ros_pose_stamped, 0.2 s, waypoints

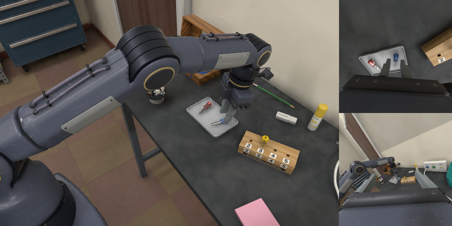R 402 -259 330, 67 74 -7, 67 -64 -37, 110. L 623 158 44, -19 7 -98, -35 -94 0, 27. Camera 213 -207 632, 34 59 -73, 83 -55 -6
right_pose: {position: {x: 0.4020, y: -0.2587, z: 0.3298}, orientation: {x: -0.713, y: -0.163, z: -0.560, w: 0.389}}
right_gripper: {position: 0.1100}
left_pose: {position: {x: 0.6229, y: 0.1576, z: 0.0442}, orientation: {x: -0.979, y: 0.175, z: 0.101, w: 0.019}}
left_gripper: {position: 0.0265}

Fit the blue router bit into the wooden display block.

right_pose: {position: {x: 0.4022, y: -0.2586, z: 0.3298}, orientation: {x: -0.713, y: -0.164, z: -0.560, w: 0.388}}
left_pose: {position: {x: 0.6211, y: 0.1567, z: 0.0285}, orientation: {x: -0.979, y: 0.175, z: 0.101, w: 0.018}}
